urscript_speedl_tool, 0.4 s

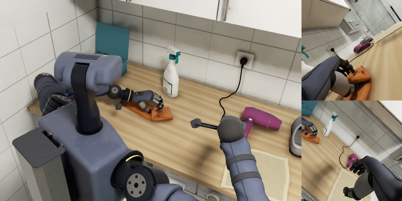R 259 745 779, 8 97 22, 33 -23 92, 50, tips 15 14 124, 21 79 125, 4 79 125, -12 80 121, -28 81 110. L 38 947 1182, 60 80 -2, -80 60 2, 29, tips 15 -25 124, 21 -69 125, 4 -69 125, -13 -68 121, -27 -71 109. Base. Camera 980, 1 60 80, 100 -1 0

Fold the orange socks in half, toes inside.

speedl(in_tool([0.000, 0.000, 0.000, 0.00, 0.00, 0.00]), a=5) # right
rq_move(122) # right
set_thumb([0.000, 0.000, 0.000]) # right
set_index([0.000, 0.000, 0.000]) # right
set_middle([0.000, 0.000, 0.000]) # right
set_ring([0.000, 0.000, 0.000]) # right
set_little([0.000, 0.000, 0.000]) # right
speedl(in_tool([0.004, -0.018, -0.041, -0.26, 0.01, -0.01]), a=5) # left
rq_move(122) # left
set_thumb([0.000, 0.017, 0.000]) # left
set_index([0.000, -0.017, 0.000]) # left
set_middle([0.001, -0.017, 0.000]) # left
set_ring([0.000, -0.017, 0.000]) # left
set_little([0.000, -0.015, 0.000]) # left
set_base([0.000, 0.000, 0.000])
